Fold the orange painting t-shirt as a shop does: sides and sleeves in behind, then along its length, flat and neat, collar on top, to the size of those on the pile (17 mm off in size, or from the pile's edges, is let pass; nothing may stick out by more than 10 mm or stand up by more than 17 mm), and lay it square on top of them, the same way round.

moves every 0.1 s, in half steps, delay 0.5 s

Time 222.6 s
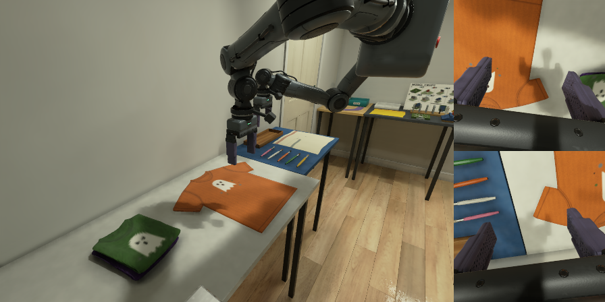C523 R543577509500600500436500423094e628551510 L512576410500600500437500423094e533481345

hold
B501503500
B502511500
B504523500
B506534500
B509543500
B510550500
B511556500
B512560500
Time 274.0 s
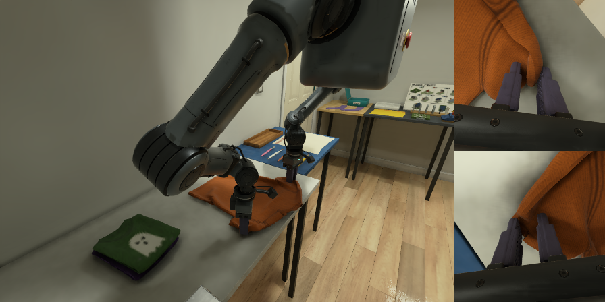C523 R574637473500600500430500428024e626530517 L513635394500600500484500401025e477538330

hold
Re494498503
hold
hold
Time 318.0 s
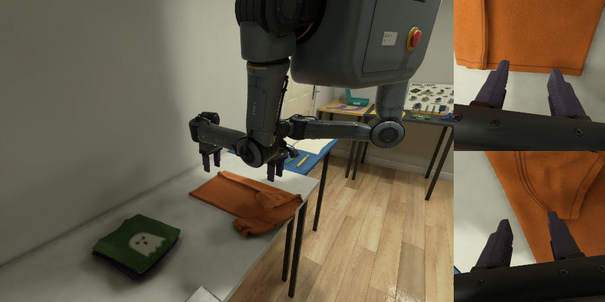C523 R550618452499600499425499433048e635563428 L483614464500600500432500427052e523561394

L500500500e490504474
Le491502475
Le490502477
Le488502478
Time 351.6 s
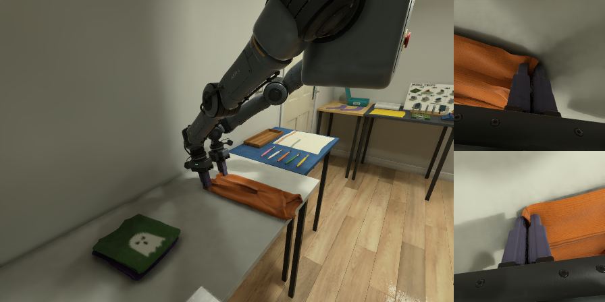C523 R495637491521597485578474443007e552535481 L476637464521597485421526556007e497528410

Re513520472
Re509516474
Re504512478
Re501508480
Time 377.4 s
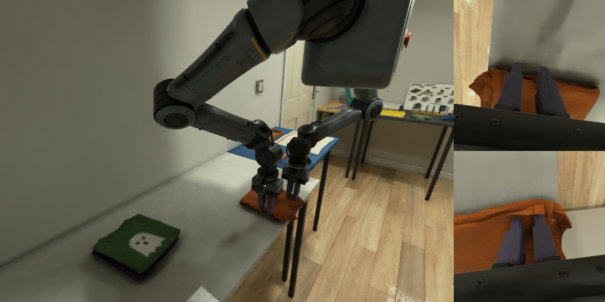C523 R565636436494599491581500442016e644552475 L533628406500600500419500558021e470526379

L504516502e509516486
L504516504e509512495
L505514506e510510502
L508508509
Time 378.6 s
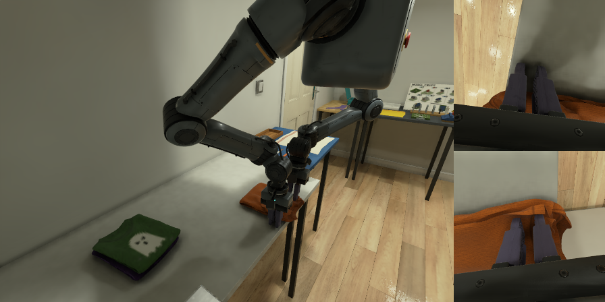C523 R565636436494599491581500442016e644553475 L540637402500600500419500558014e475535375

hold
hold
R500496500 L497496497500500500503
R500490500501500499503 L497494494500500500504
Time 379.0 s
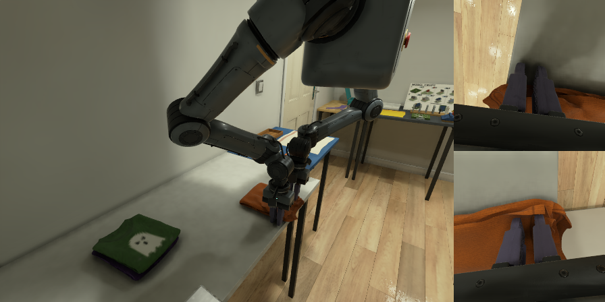C523 R565636436494599491581500442016e644553475 L542637404500600500419500558014e477536377

R500486500 L497490494
R500484500501500499506 L496488496500500500508
R500484500501500499500 L496486498
R499484501501500499508 L496484498500500500507
R496480504501500499500 L496476504
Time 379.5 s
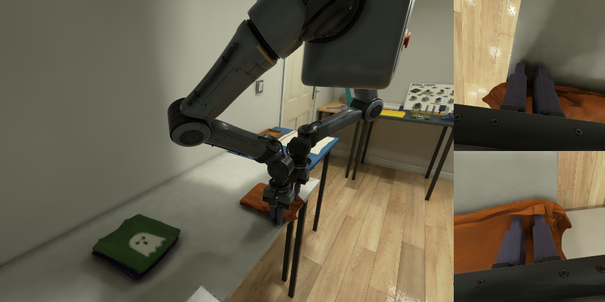C523 R565635436494599491581500442016e644553475 L542637405500600500419500558014e477536377

R490478509501500499508 L494470511500500500508
R485478516501500499500 L490468519e493484519
R482482519501500499507 L487472525499500501507
R478490520503500497500 L484482530500500500500
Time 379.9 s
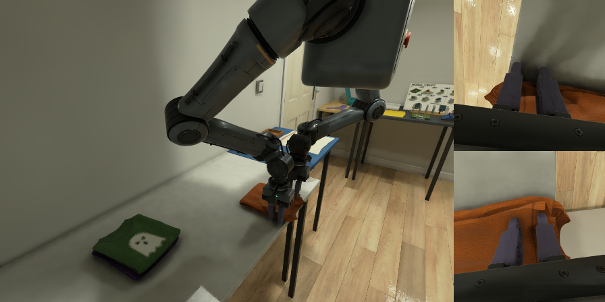C523 R565632436495600493581500442022e645553472 L541635404500600500419500558023e476535377

R476498521503500497507 L484494533501500499507
R470502521 L482502537501500499500
R469502525504500499506 L485504543503500497506
R470504524 L484504539
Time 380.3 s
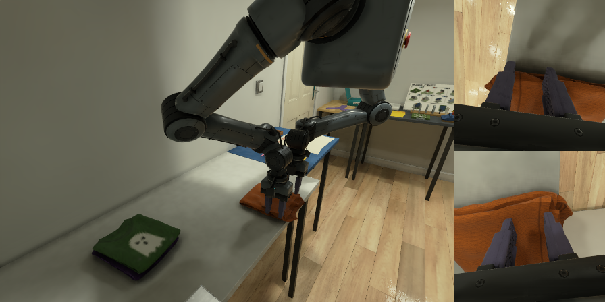C523 R563627438495600493581500441038e646555463 L540628406500600501419500558038e474532378

R475506517501500499500 L485506532501500499500
R485508510501500499500 L492508524
R490510506 L494510511
R496514504 L495514507
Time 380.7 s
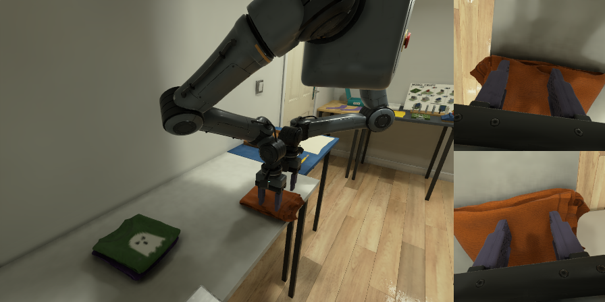C523 R557626443497600495581499442052e642557454 L536626413501600501419500558052e473530381

R496518501500500500503 L497518503501500499503
R497520500 L499520501
R499520501 L499522501
R499520501 L500522503
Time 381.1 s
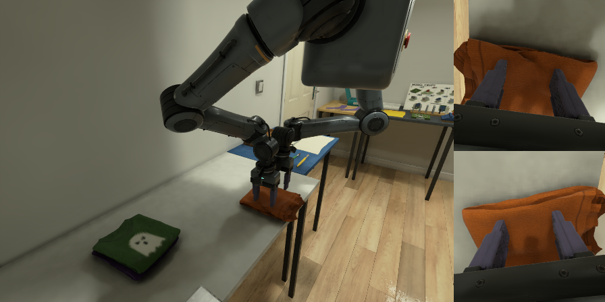C523 R552627447498600497581500442058e636560452 L533628421502600502419500558058e473529382

R500520500500500500497 L500520500500500500497e505502506
R501512499 L503512497e505500506
R506504497 L506504497
R507502493500500500496 L509502492500500500490
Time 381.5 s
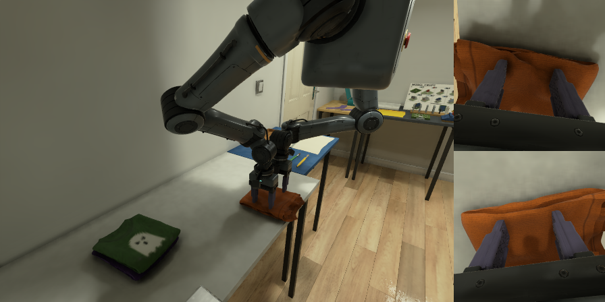C523 R551631447498600497581500442058e634560458 L532631422502600503419500558058e474530382

R512502492500500500509 L510502491500500500490
R513500491 L512502489500500500509
R516500488 L516502488
R518502487 L518502487
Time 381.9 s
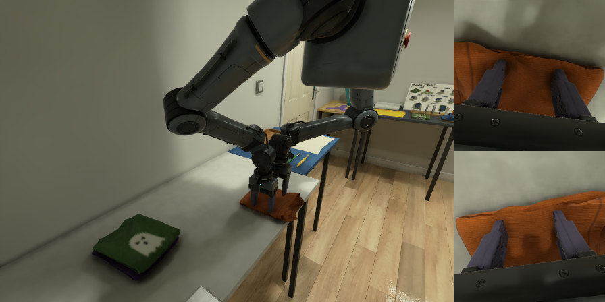C523 R551635447498600497581500442061e633559464 L532635422502600503419500558061e475531382

R518502487 L519502486
R516500488 L519502486
R516500488 L518502487
R515502490 L516502488
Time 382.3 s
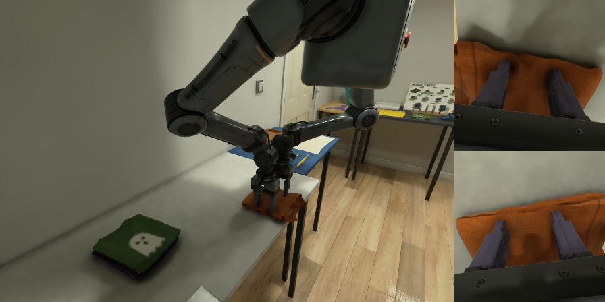C523 R553635446498600497581500442059e635558465 L534635421502600503419500558051e475532382

R513502491 L515502490
R510500494 L510502491
R507500496 L507502493
R504502496 L506502495
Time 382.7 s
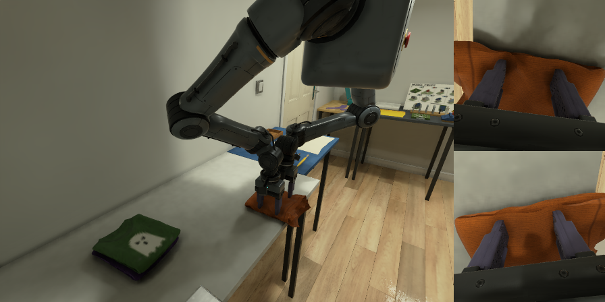C523 R556635443498600497581500442060e638557467 L538635418502600503419500558060e477533381

hold
hold
R500500500
hold
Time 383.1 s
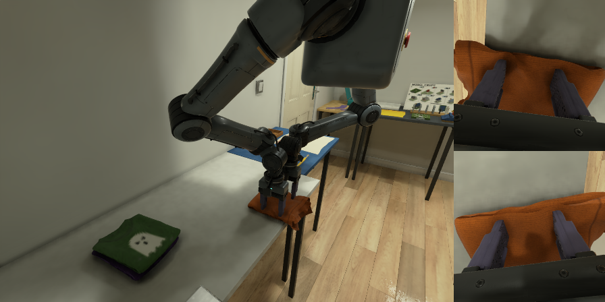C523 R559635441498600497581500442060e639556469 L541635416502600503419500558060e478535381

hold
L501502499
hold
hold
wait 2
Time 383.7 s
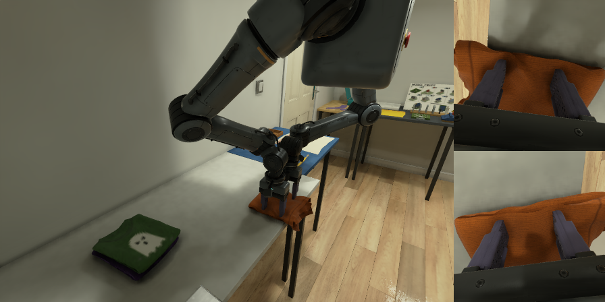C523 R559635441498600497581500442060e640556470 L541635416502600503419500558060e478535381

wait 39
R500488500500500500503 L501490499500500500503
R501476501500500500505 L500478497500500500506
R503472500 L500470497e493490507
R500468503500500503512 L499466499501500501512e491486508
R494462508501500507500 L491462502507500505500
R491460516504500510508 L483460505511500506508
R485460522504500513500 L474460507511500506500
R479462524502500514505 L468462512512502508505
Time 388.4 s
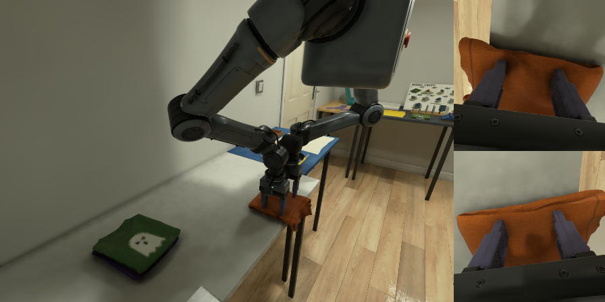C523 R560632441498600497581500442060e641556467 L541633415502600503419500558060e477534381

R474468525505500514500 L468468515512502511500
R472474525506500516504 L466474517512500511504
R470478527508498515500 L468478521512500511500
R472482522508498515503 L469482519511500512503e490484506
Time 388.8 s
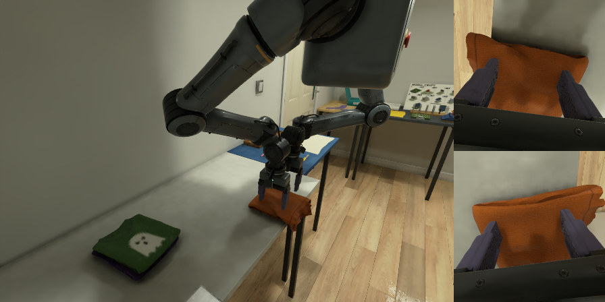C523 R559624443493600498581505442080e644555464 L539624416500600508419495558080e474531381

R473486521506500513500 L471486518509500510500e490484506
R476490524505500512500 L472490520508500509500
R476494516504500510500 L474494515508500509500
R481496517502500509500 L478496514507500507500
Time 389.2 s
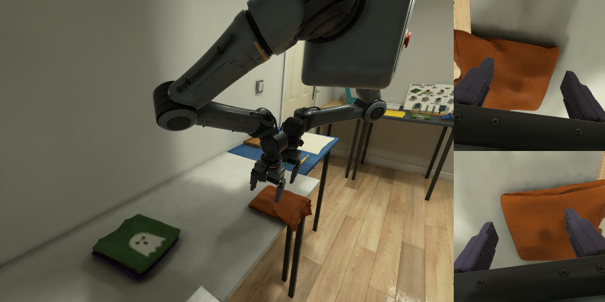C523 R553617449482598502580516442089e645552475 L532617419493598517420484558089e470526379

R488498511 L487498509
R497500503501500501500
hold
hold
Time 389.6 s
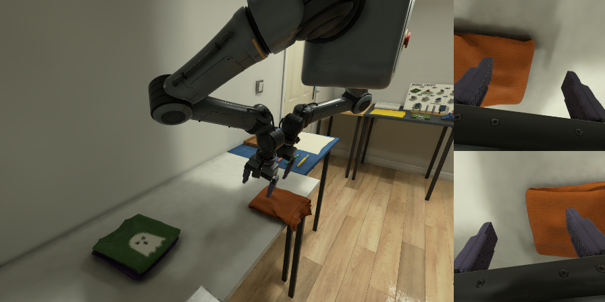C523 R547613454472596507578527444092e640547491 L525613423485596524422473556092e468523379

B499500500
R500500500 B493500500
B481500500
B467500500
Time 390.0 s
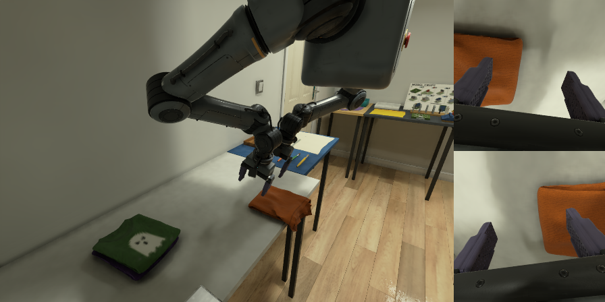C523 R544613456468594508577531444092e638545497 L522613425482595527423469555092e467522379

B455500500
R503500497 B447500500
B442500500
B440500499
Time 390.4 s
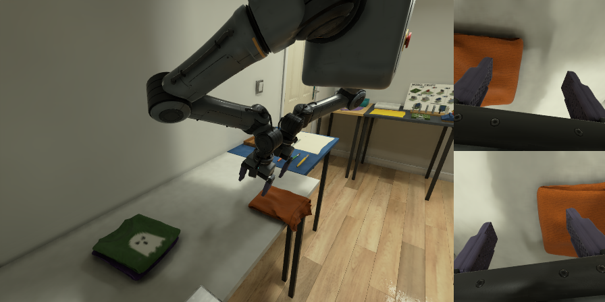C523 R545613456468594508577531444092e638545496 L523613425482594527423469555092e468522378

B442500499
B447500500
B455500500
B465500500
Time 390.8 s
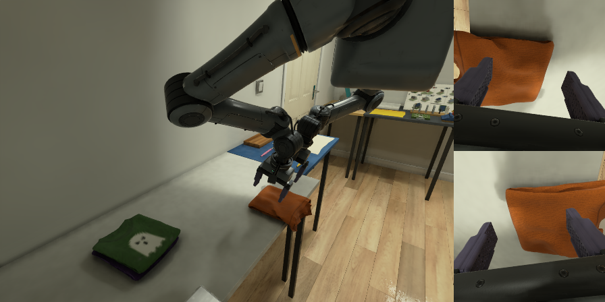C523 R560613444468594508577531444092e653545485 L538613413482595527423469556092e482522367

B477500500
B490500500
hold
hold
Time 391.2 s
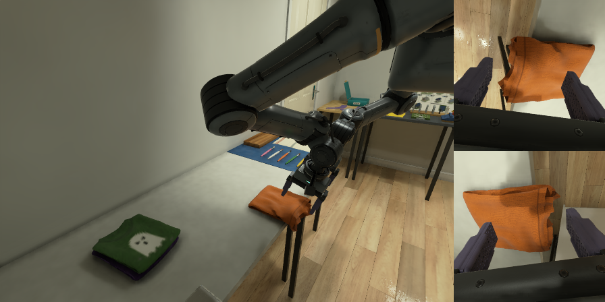C523 R581613428468594508577531444092e674545469 L559613398482595527423469556092e503522352

hold
hold
hold
hold
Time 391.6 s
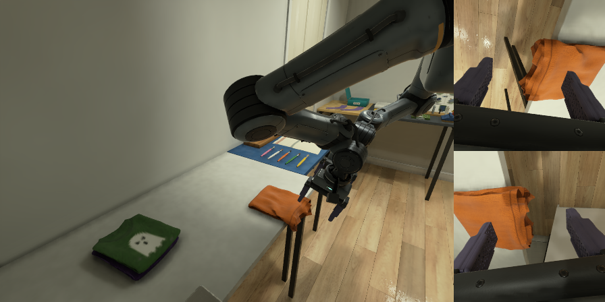C523 R590613421468594508577531444092e683545463 L568613391482595527423469556092e512522345

Le502512485
Le510536454
Le517552432
L501500499e524556428
